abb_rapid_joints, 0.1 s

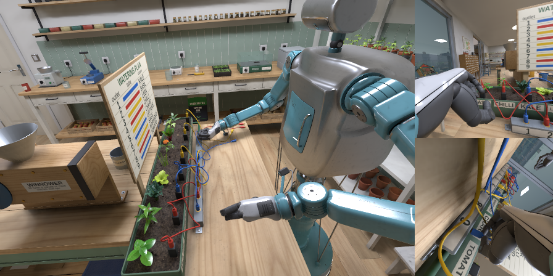R joints 7 35 -25 93 -13 5 -37, 548 -252 69, 97 -20 -15, 21 98 3, 0, tips 12 38 106, 19 53 111, 7 45 63. L joints -28 70 -1 130 -28 -35 133, 442 335 171, 63 -43 -65, -76 -50 -41, 12, tips 17 -28 106, 17 -66 108, 6 -44 74. Torso joints 380. Base. Camera 481 696 652, 1 -84 -54, -100 3 -7
T_ROB_R: MoveAbsJ [6.9,35.2,-24.8,92.8,-12.9,4.9,-37.4], vmax, fine, tool0;
T_ROB_R: g_MoveTo 0.0;
T_ROB_R: Set_thumb [12.3,37.8,106.2];
T_ROB_R: Set_index [18.5,52.9,110.8];
T_ROB_R: Set_middle [6.8,44.6,63.1];
T_ROB_L: MoveAbsJ [-28.2,69.8,-0.8,129.7,-28.2,-34.8,133.3], vmax, fine, tool0;
T_ROB_L: g_MoveTo 12.0;
T_ROB_L: Set_thumb [17.2,-27.9,106.3];
T_ROB_L: Set_index [17.4,-65.7,107.7];
T_ROB_L: Set_middle [6.0,-43.9,73.9];
Set_torso [380.2];
Set_base [0.0,0.0,0.0];

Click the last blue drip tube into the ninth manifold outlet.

T_ROB_R: MoveAbsJ [5.8,35.0,-23.6,93.8,-13.5,4.5,-38.0], vmax, fine, tool0;
T_ROB_R: Set_thumb [19.9,58.2,91.8];
T_ROB_R: Set_index [23.9,30.7,91.2];
T_ROB_R: Set_middle [6.8,44.7,63.1];
T_ROB_L: MoveAbsJ [-28.4,70.0,-0.5,129.9,-28.0,-35.0,133.3], vmax, fine, tool0;
T_ROB_L: g_MoveTo 12.4;
T_ROB_L: Set_thumb [16.8,-27.3,106.4];
T_ROB_L: Set_index [17.1,-65.7,107.6];
T_ROB_L: Set_middle [5.7,-44.0,73.2];
